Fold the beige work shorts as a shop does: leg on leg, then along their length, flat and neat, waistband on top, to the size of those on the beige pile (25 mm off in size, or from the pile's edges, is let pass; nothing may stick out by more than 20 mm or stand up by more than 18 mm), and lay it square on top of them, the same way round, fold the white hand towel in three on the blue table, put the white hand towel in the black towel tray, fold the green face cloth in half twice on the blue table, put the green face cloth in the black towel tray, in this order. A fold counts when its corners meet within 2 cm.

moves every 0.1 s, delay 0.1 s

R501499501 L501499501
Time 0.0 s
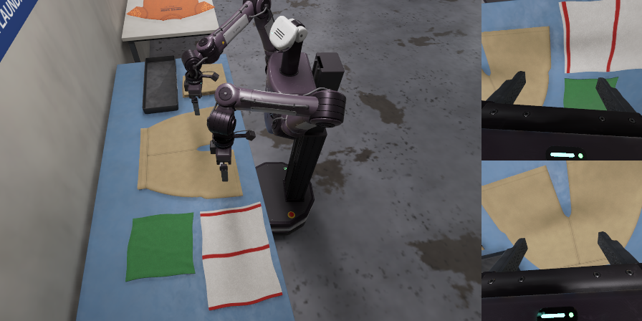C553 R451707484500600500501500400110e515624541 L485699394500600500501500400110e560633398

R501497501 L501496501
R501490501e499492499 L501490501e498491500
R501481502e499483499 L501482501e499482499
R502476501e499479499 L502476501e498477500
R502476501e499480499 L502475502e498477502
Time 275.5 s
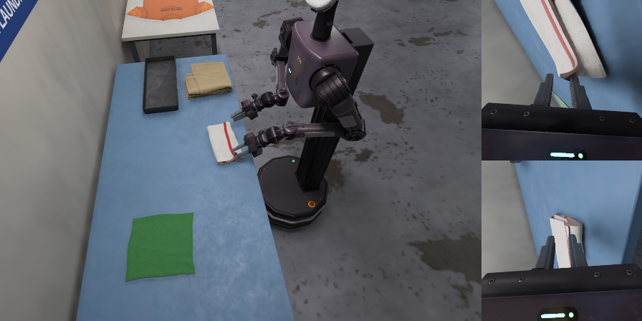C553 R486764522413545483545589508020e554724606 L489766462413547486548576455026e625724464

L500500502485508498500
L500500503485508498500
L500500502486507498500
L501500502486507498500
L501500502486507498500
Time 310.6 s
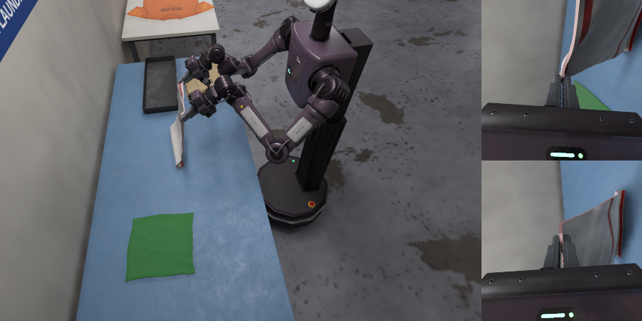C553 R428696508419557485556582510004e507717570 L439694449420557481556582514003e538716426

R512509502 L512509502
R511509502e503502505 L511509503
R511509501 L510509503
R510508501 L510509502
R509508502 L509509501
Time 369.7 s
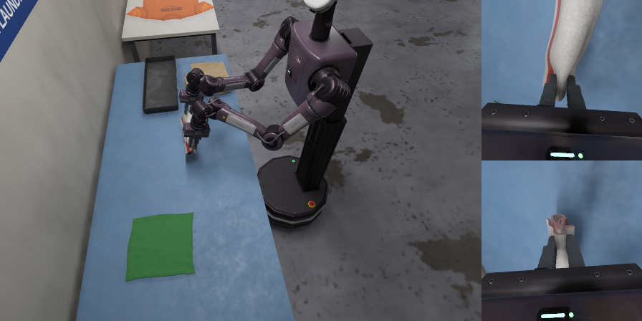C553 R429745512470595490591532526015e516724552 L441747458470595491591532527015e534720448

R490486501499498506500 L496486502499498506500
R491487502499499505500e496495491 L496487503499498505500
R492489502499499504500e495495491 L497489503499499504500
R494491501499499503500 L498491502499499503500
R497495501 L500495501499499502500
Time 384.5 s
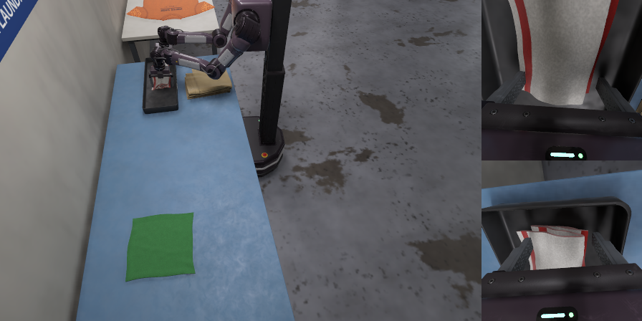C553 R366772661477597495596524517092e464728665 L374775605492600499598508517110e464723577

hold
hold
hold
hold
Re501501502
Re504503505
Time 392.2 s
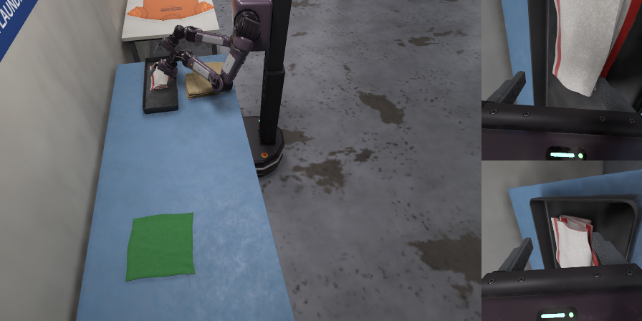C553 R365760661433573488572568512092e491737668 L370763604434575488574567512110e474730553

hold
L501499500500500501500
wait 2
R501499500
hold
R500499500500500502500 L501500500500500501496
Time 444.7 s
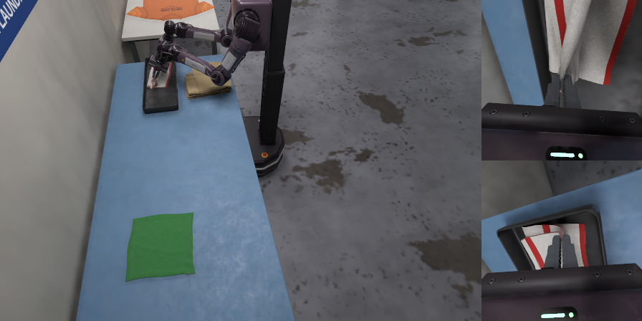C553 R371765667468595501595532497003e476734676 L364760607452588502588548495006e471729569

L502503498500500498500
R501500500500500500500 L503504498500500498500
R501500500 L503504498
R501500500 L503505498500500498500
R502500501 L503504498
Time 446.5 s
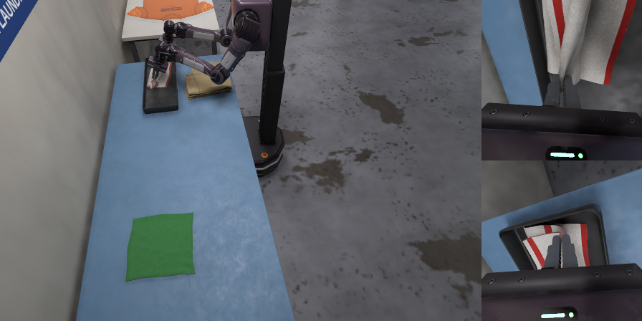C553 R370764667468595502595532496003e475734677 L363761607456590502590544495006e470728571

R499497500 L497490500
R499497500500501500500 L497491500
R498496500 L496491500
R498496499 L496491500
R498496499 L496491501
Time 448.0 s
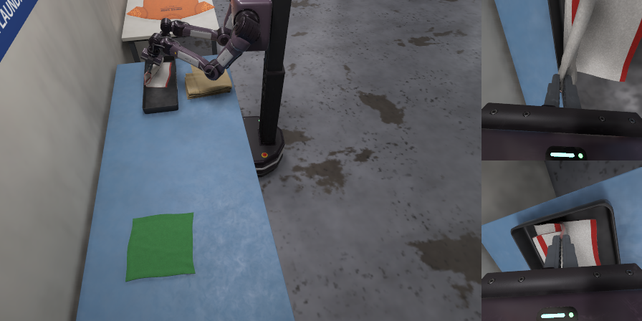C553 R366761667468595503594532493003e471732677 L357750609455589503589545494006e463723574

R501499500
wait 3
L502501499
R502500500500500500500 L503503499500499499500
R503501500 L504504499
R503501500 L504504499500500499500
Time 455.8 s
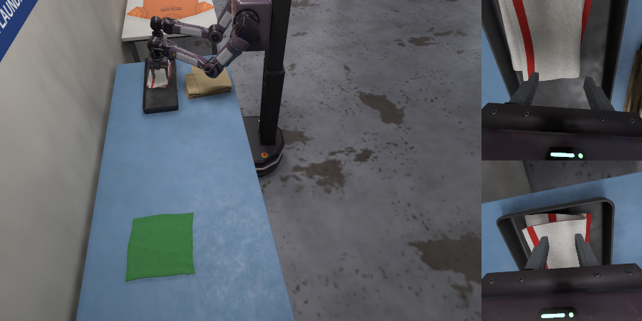C553 R364760664492600499599508509040e457724672 L374761607493600499600507501070e462721577

R483500494500496501500
R483502495500497501500
R484504495500497501500
R486505495
R488506496500498501500
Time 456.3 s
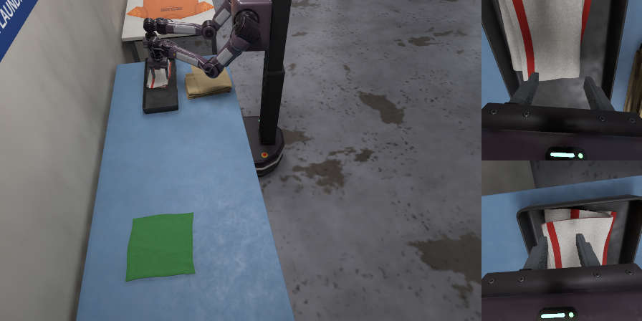C553 R354762661491600499598509516043e449717671 L374761607493600499600507501070e462721577

R490505497500498502500
R492504497
R497502498500499501500
hold
hold
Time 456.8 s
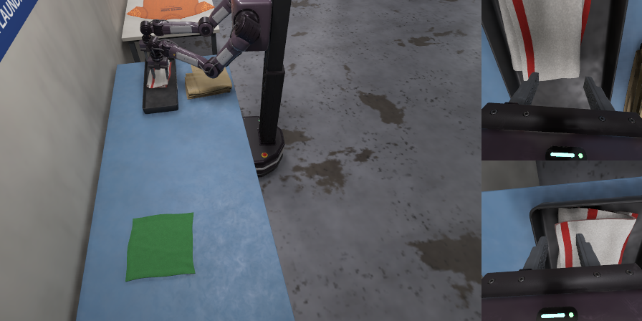C553 R348765660490599499598510519043e444713670 L374761607493600499600507501070e462721577

R501501501500500499497
R501503501
R501505502500500499500
R501507502500500499500
R501507502500500499500
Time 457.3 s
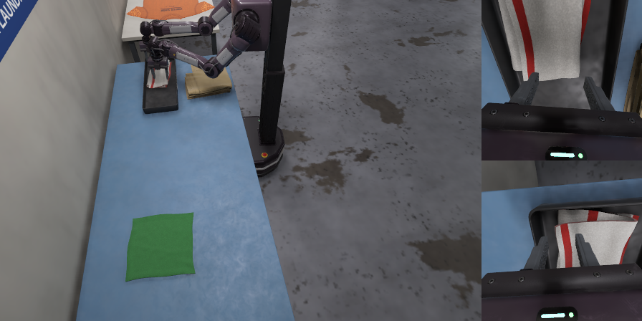C553 R348766660491600499598509519040e444712671 L374761607493600499600507501070e462721577

R501507501500501498497
R501508501
R501507500500500499500
R502506500
R502504500
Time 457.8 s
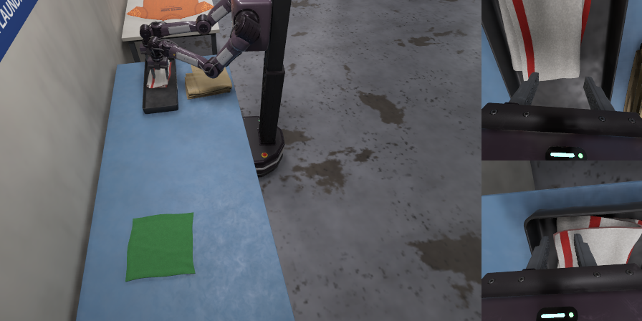C553 R347771661494600498598506518037e441709671 L374761607493600499600507501070e462721577

hold
hold
hold
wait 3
R503500500
hold
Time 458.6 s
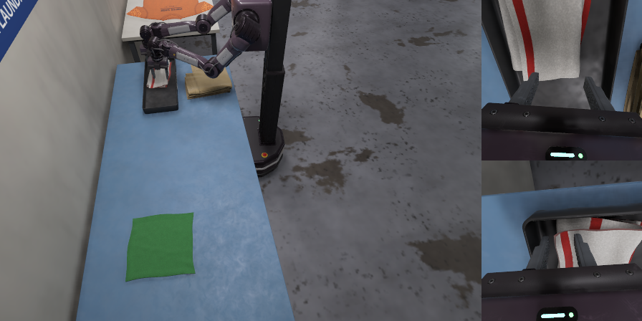C553 R347773661494600498598506518037e441709671 L374761607493600499600507501070e462721577

hold
hold
R503499499501500499496
R504499499501500499492
R504499500
R504500500500500501489
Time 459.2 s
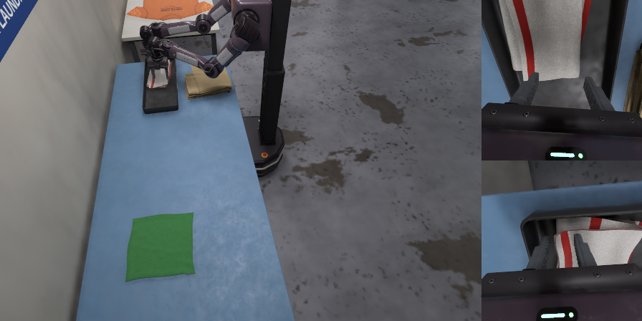C553 R348773661495600499598505518037e441709671 L374761607493600499600507501070e462721577

R503499500
R503499500500499500494
R504499500
R503499500500500500497
R503499500
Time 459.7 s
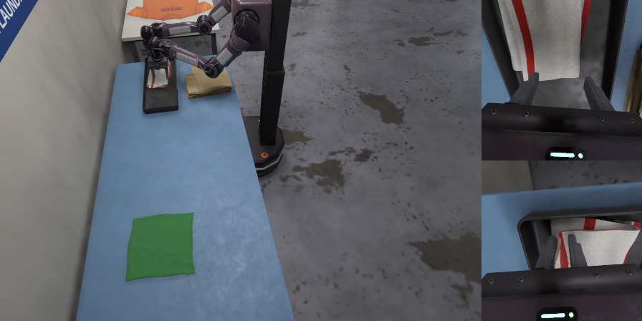C553 R349773661495600499598505519017e442710671 L374761607493600499600507501070e462721577

R503499500500500500497
R504499500
R503499500500500500497
R503499500
R503498500500500500497
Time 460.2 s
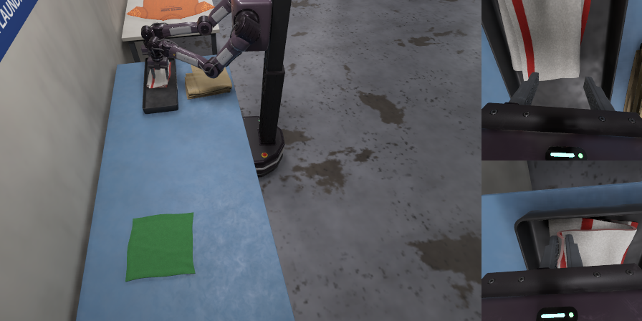C553 R350773661495600499598505519012e443711671 L374761607493600499600507501070e462721577

hold
R503499500500500500497
hold
R504499500
hold
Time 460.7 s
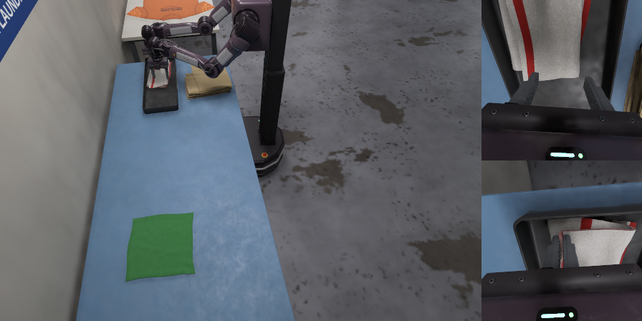C553 R350772662496600499598505519004e444712671 L374761607493600499600507501070e462721577

hold
R503499499500500500490
hold
hold
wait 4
R502498500
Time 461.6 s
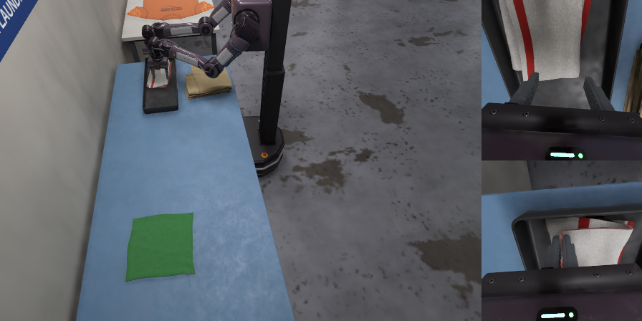C553 R351772662496600499598505519003e444713671 L374761607493600499600507501070e462721577

R502496500500501501500
R502495500
R501494501
R501495501
R501495502500501500500
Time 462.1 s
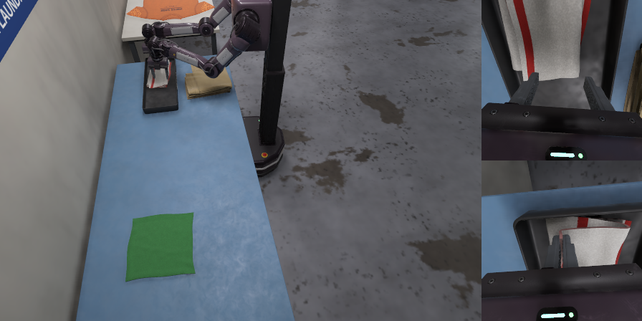C553 R351770662495600499598505518003e445714671 L374761607493600499600507501070e462721577

R502496502
R502497502501502501500
R502498503
R501498504500501500500
R501498504500502500500
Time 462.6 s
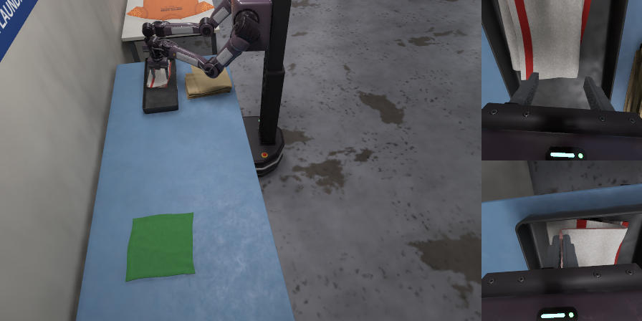C553 R351769664494600500599506516003e446714672 L374761607493600499600507501070e462721577

R501499505500502500500
R501499505
R501498505500501500500
R501498505500502500500
R501499505
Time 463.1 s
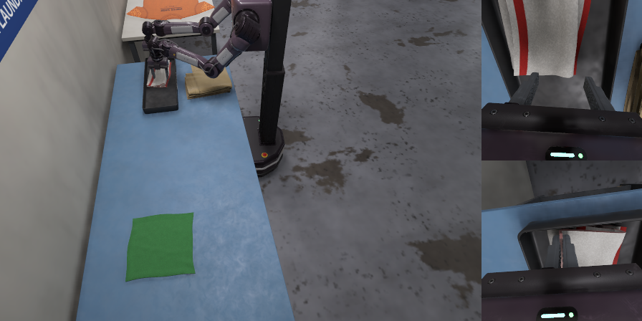C553 R351769667494600500599506513003e445714673 L374761607493600499600507501070e462721577

hold
hold
hold
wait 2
R502502500
R502504499500500501510
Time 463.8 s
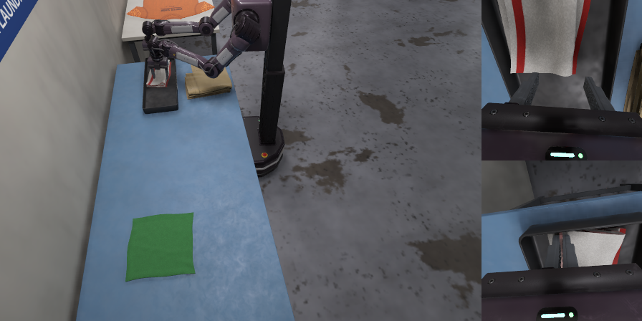C553 R351769668494600500599506512003e445714673 L374761607493600499600507501070e462721577

R501504499500500502504
R500501499499501502509
R499500499
R497499499500500501517
R496498499
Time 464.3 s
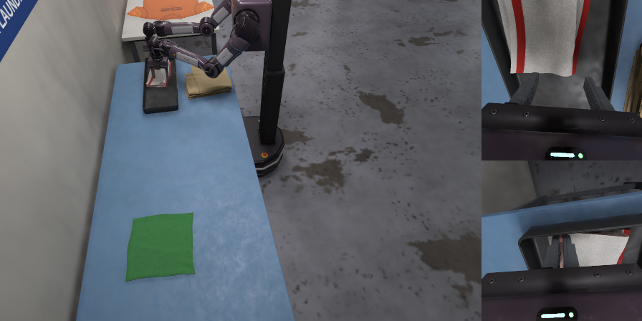C553 R350771668492600499599508511005e446714673 L374761607493600499600507501070e462721577

R496498499500500501511
R496498498
R496497498500500500505
R497497499
R496496499500500501505
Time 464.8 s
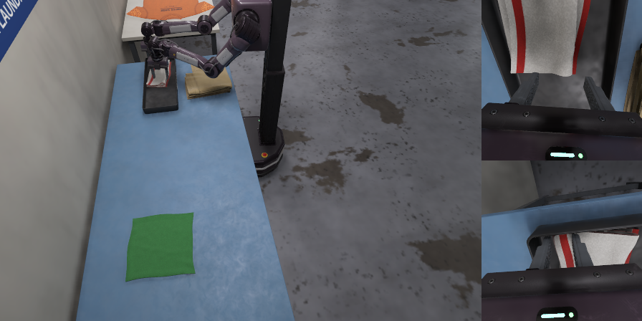C553 R347770667492600499599508511031e443711673 L374761607493600499600507501070e462721577

R497496499
R498496499
R499495499
R499493498500500500504
R500491498
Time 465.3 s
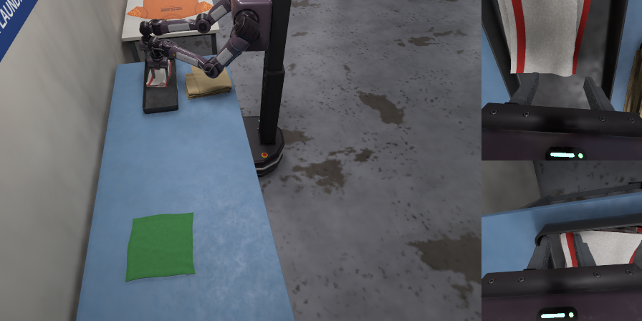C553 R345769667491600499599509511036e441709673 L374761607493600499600507501070e462721577

R501490498500500500506 L501499499500500500503
R503489499500500499500 L499499500500499499500
R505488499 L497499501501498499500
R504492499500501499500 L498499501
hold
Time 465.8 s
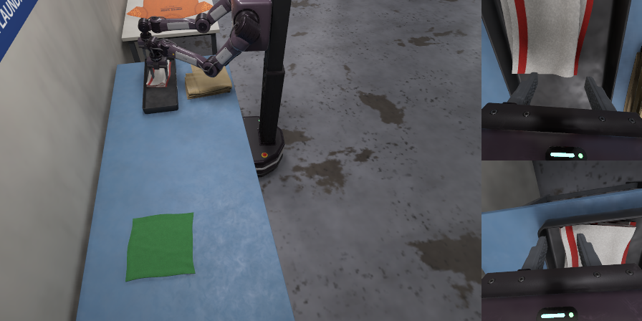C553 R345764666492600499599508511046e440708673 L373761608494600500600506503073e461720578

R502498500501500500506 L500499499
R505495500501500500500 L497499500500499499500
R509492500500501499500 L493499502500498499503
R508493499 L494499502500499499500
hold
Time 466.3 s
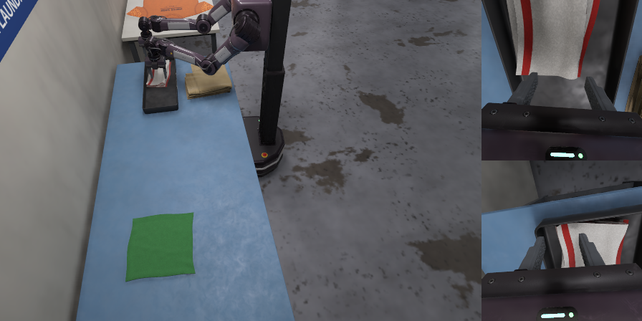C553 R347762666494600499599507510052e441709673 L371761608496600500600504504073e458718579

R502498499500500500508 L501499499500500500504
R505498499500500499500 L500499499
R510498500500500498510 L496499499500499500500e494494500
R513498500501501498500 L494499500501499499500
R514499499501501498510 L494500500501499499504
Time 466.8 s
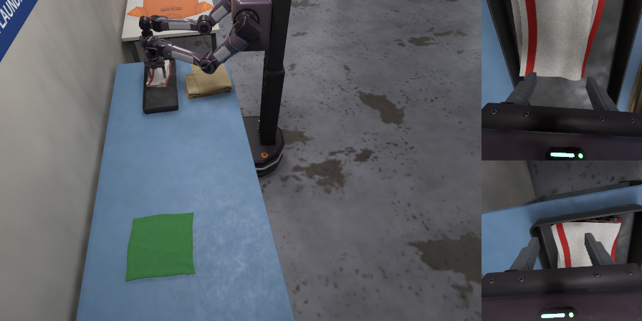C553 R350761667496600499599504510070e443711673 L369761608497600499600503505077e457716580

R515499499500501498500 L494500500500499499500
R516500499500502498510 L495500499500499499500
R518501499 L495500499501499499500
R519502499500501498500 L496501499
R514502499 L498500499500500499500
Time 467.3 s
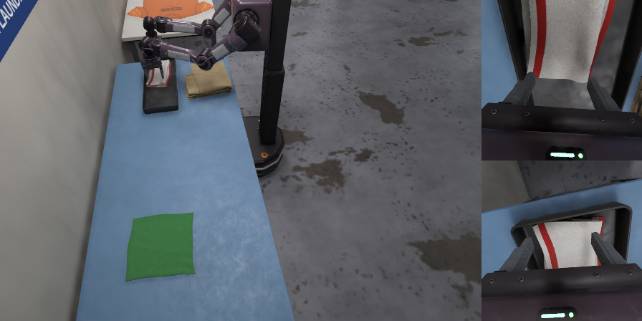C553 R358762666499600500600501507090e448717672 L365762609499600500600501507081e453712581

R507500499
hold
R501499500
hold
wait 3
L501500498
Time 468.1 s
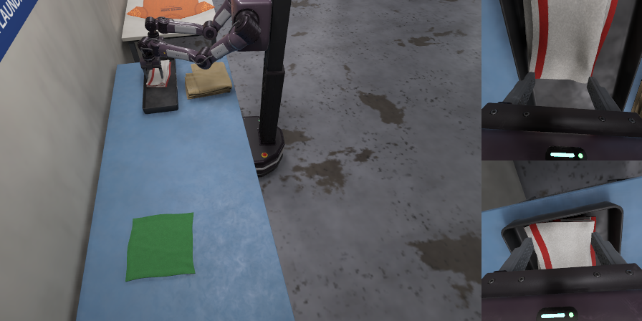C553 R360762666500600500600500507090e451719672 L364762609500600500600500507081e451710581

R501498499
hold
R501499499
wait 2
R501501499 L500501499
R500504499 L499504499500500500495
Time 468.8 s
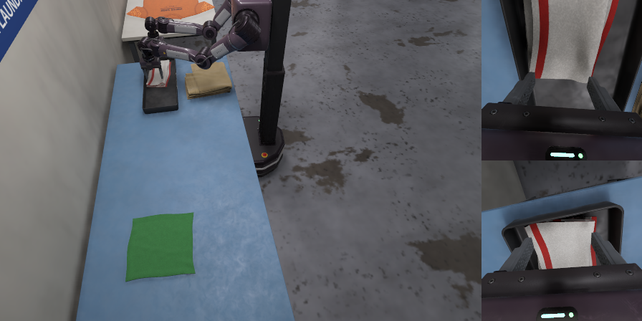C553 R360762666500600500600500507090e450719672 L364762609500600500600500507081e451710581

R500506500 L499505499
R500506500501500500497 L500505499500500501491
R500506500 L500505499
R501505499 L501506499500500500493
R502506499 L502506499
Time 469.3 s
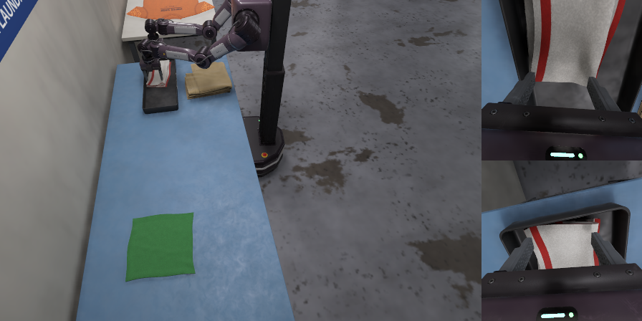C553 R359765666500600501600500507090e450718672 L363766608500600500600500507081e450709581

R502507499 L502506499
R502507500500501500503 L503507499
R502507500 L503507499500500500505
R502507500500500500500 L504507499
R502506500 L504506499
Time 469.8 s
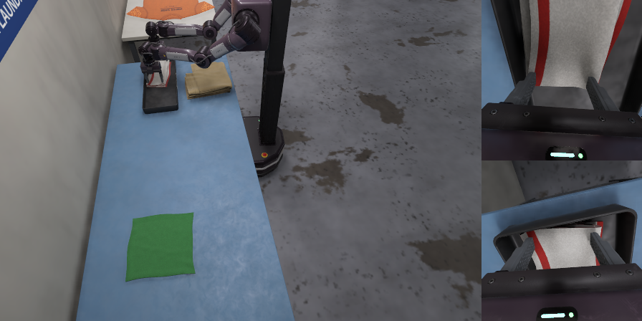C553 R359770666500600500600500506088e450719673 L363770608500600500600500507079e450709581

R502505499 L503505499
R502504499 L503504499
R501503499 L503504500500500501503
R501503500 L503505499
R501502500 L502504499500500500500
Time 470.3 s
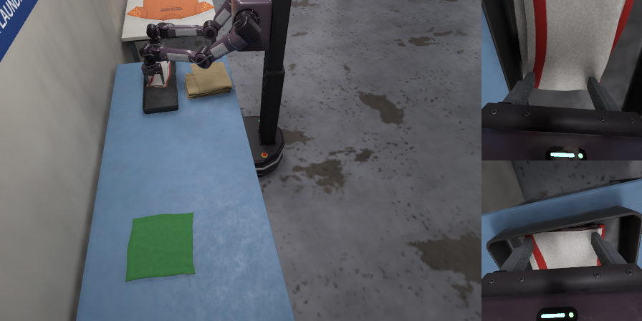C553 R360773666500600500600500506090e451719673 L364772609500600500600500507081e451709582

hold
hold
hold
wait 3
R501496499 L502499498500500501500
R501490499500500501500 L503494498
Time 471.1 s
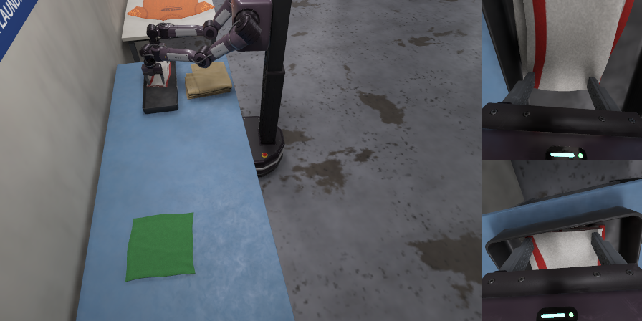C553 R360773667500600500600500506090e450719673 L364773609500600500600500507081e450709582

R502485499 L502489499500500502500
R502482499500500501500 L502484499
R502481499500500502500 L503482499500500502500
R502481499 L502482499500500502500
R501484500500499501500 L502485499500500502500
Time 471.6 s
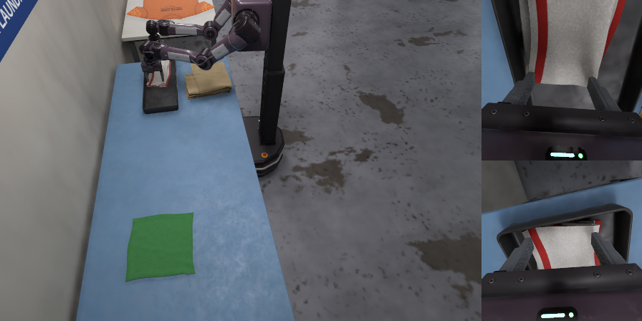C553 R360767666498600500600502506090e452720673 L364767609498600500600502507082e453712581

R500487500 L502489499
R501493499500500501500 L501494499
L501497499
hold
hold
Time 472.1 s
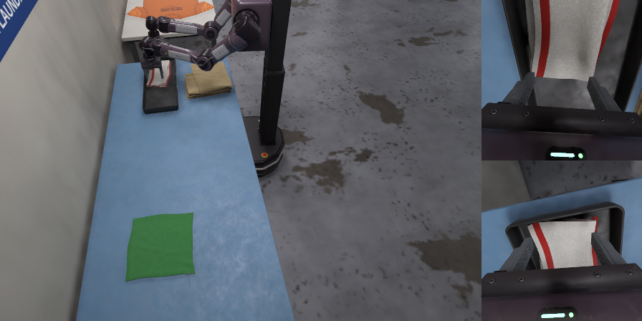C553 R360761666496600500600504507090e452720672 L364762608496600500600504507082e453712581

hold
R503491498500500500496 L502490497500500501494
R504484495500500501488 L502482495500500501487
R505482490 L503480493500500501500
R507484487500500501477 L504482490500500501479
R508486483 L505486486499500501500
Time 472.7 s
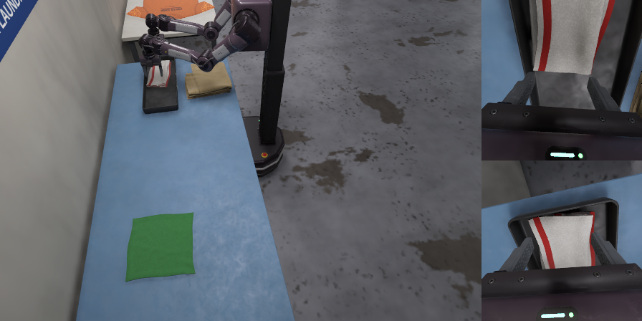C553 R360757665495600500600505507090e452720671 L365757607495600500600505507082e454713580

R509489478499501501480 L507490481499500501483
R509492473 L508492477500500502500
R510493470500500501491 L509493474500500502494
R510494468 L510495472
R509496469500500501495 L510497472500500500496
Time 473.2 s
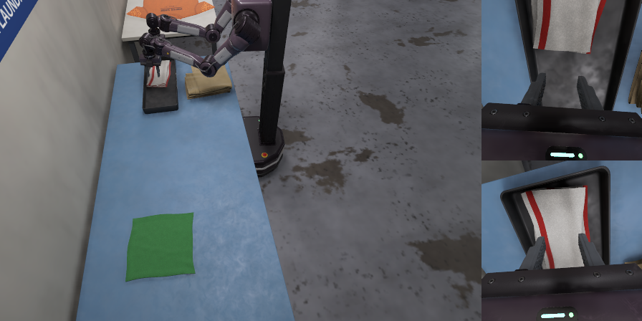C553 R364751653494600499600506506050e455722666 L367750598492600499599508506048e458719574

R508498472500500501500 L509498475
R507499477500500501500 L507499479500500501500
R504499488 L505499489
R502499497 L502499497
R501499500
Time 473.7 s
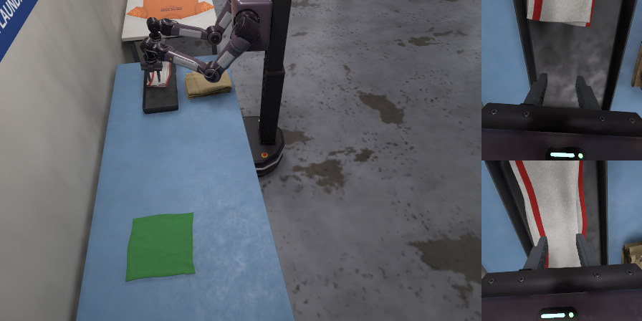C553 R368749638492600500599508506043e456722663 L372749584491600500599509506044e462723569

hold
hold
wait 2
L501499501
hold
hold
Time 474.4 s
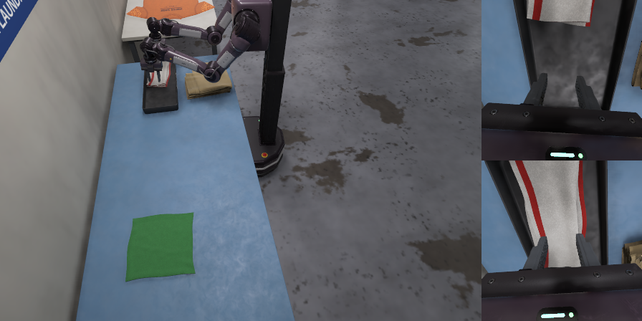C553 R368749638492600499599508506043e456722663 L372749584491600499599509506044e462723569

hold
B500501500
B500504500
B499508500
B498513501
B498517501
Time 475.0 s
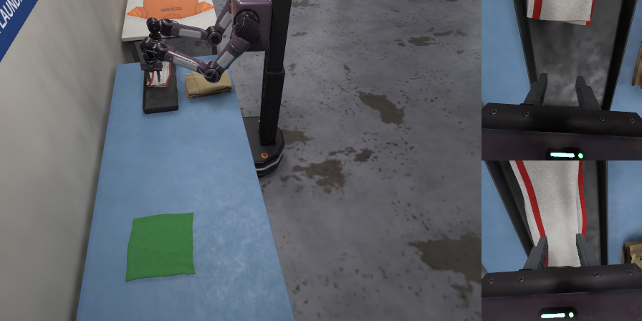C553 R368749638492600499599508506043e456722661 L372749584491600499599509506044e462723568

B498522501
B498526501
B497530501
B496533502
B496537502
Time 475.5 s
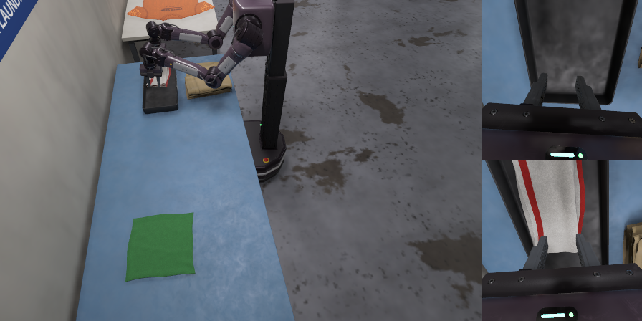C553 R370749624492600499599508506043e458722648 L374749570491600499599509507044e464723555

B496541502
B496544502
B495548502
B495551502
B494554503
